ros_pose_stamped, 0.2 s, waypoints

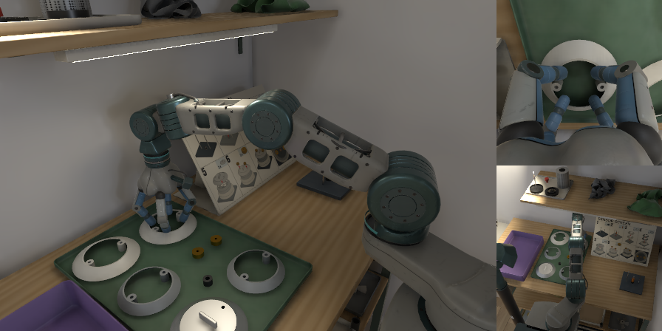R 722 71 33, 0 0 -100, 70 71 0, 59, tips 0 -39 157, 39 0 157, 0 39 157, -39 0 157. Base. Camera 119 498 532, 55 -71 -45, -80 -60 -3
pose: {position: {x: 0.7217, y: 0.0711, z: 0.0330}, orientation: {x: -0.379, y: -0.926, z: 0.000, w: 0.001}}
gripper: {position: 0.0586}
thumb: {thumb_x: 0.0000, thumb_y: -0.0391, thumb_z: 0.1567}
index: {index_x: 0.0387, index_y: 0.0000, index_z: 0.1569}
middle: {middle_x: 0.0000, middle_y: 0.0385, middle_z: 0.1566}
ring: {ring_x: -0.0386, ring_y: 0.0000, ring_z: 0.1567}
base: {forward: 0.0000, left: 0.0000, turn_left: 0.000}

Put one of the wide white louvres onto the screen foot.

pose: {position: {x: 0.7126, y: 0.0685, z: 0.0746}, orientation: {x: -0.379, y: -0.926, z: 0.000, w: 0.002}}
gripper: {position: 0.0717}
thumb: {thumb_x: 0.0000, thumb_y: -0.0455, thumb_z: 0.1578}
index: {index_x: 0.0445, index_y: 0.0000, index_z: 0.1578}
middle: {middle_x: 0.0000, middle_y: 0.0456, middle_z: 0.1581}
ring: {ring_x: -0.0458, ring_y: 0.0000, ring_z: 0.1582}
base: {forward: 0.0001, left: 0.0000, turn_left: 0.000}
